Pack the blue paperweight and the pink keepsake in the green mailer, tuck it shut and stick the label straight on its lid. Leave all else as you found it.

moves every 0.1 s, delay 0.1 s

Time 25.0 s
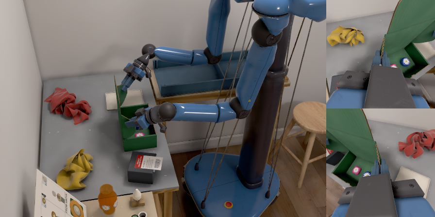C540 R448820662440558445433500574007e562796702 L459820601425558531538500593007e581795596

R502501496500517500500 L501501506500483500500
R501501496500517499500 L501501506500483499500
R501501496500517499500 L500501506500483499500
R502502496499518500500 L500502506499483500500
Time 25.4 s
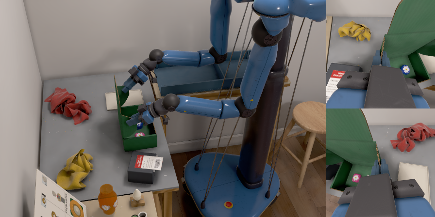C540 R450820660427558463455500589007e568796703 L460820603419558510511500599007e586795599

R503502496499517503500 L502502506499483503500
R505503497498516505500 L504503506499484505500
R508504498497514508500 L507505506499487509500
R510506500496512512500 L510506506499490512500
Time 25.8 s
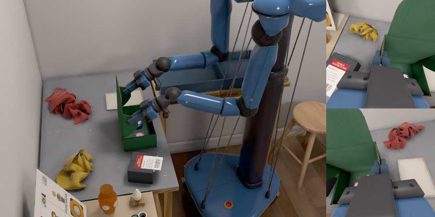C540 R452821659417552482479500598007e571795706 L461821605416552488486500599007e589796600

R512507501496508515500 L512508504499493514500
R512508502496504516500 L513509503498497516500
R511508502496501515500 L512510502498499515500
R511509502497500513500 L511510502498500514500
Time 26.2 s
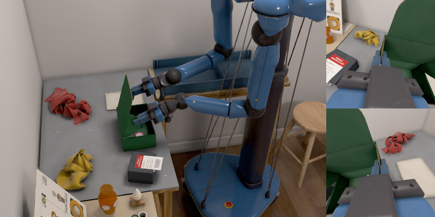C540 R457824659405530488488501599007e576794712 L466823607407530479478499597007e597796599

R510509502497501513500 L511511501498500513500
R509509502497501512500 L510512501498499512500
R509509502498500512500 L509512501498499512500
R509511502497500514500 L509514500498500514500
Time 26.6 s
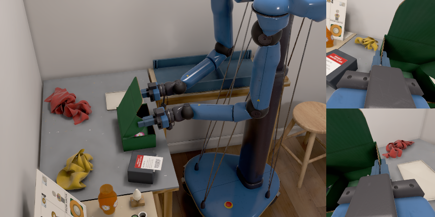C540 R461828660401510487488502599007e578794714 L470827608403509478478498597007e600796598

R508511501497500515500 L509515500498500514500
R505507499498499510500 L506510501499500509500
hold
hold
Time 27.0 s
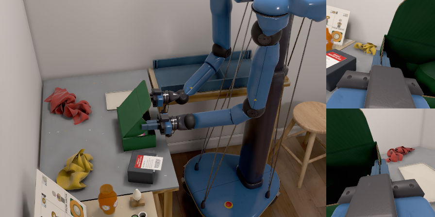C540 R465832660401491487486503599006e574795712 L474831609403491479479497598007e596796599

hold
L500503499500500499515
hold
hold
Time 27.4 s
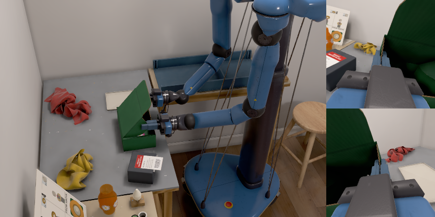C540 R465832660401491487486503599006e574795712 L473831609403491479479497598007e596796599

hold
hold
hold
L501499500
L510500502
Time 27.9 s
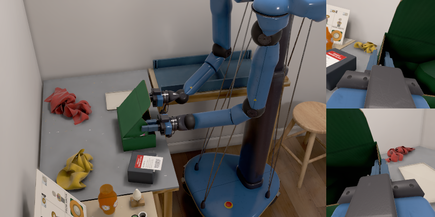C540 R464831660401492487486503599006e575794712 L474832609403492479479497598022e596796599

L521501503
L527499501499499499500
L527495497497497496500
L520491490493494492500
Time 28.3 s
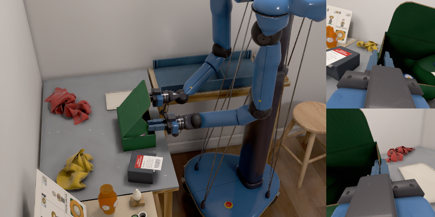C540 R464831660401492487486503599006e575794712 L483831609403493478478499597022e602796597

L512486483490492490500
L506483481489491488500
L503482481489491488532
L500482484489495488500
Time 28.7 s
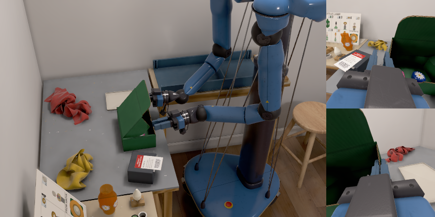C540 R464831660401492487486503599006e575794712 L488825602406505466468517593022e611794593

L496481488490500487500
L492481492490505487500
L489481495490508487500
L487481497491509488500
